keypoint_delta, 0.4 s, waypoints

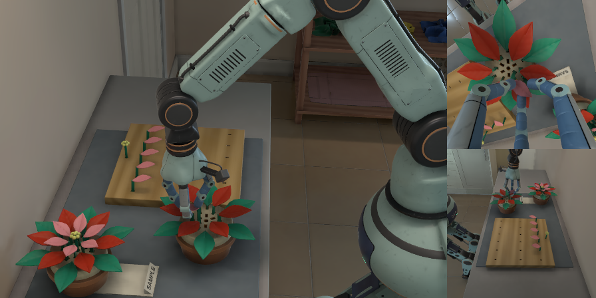R -54 829 946, 7 100 3, -88 8 -47, 23, tips 0 -20 146, 17 10 147, -17 10 147. Base. Camera 976, 1 59 81, 100 -2 0

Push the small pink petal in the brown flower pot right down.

R507502502486502494494498498t500500500i499500500m500500500 B499500500
